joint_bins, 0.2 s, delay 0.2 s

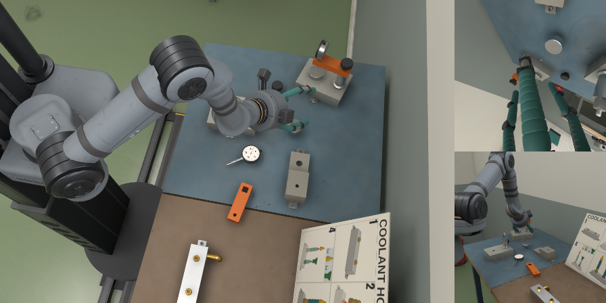R joints 39 -76 54 113 -1 -47 108, 609 282 142, 53 59 -61, -44 -42 -79, 90. Torso joints 865. Base. Camera 561 -326 1074, -12 41 -90, 98 20 -4

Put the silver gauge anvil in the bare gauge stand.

128 128 136 124 131 123 128 175 128 128 128 128
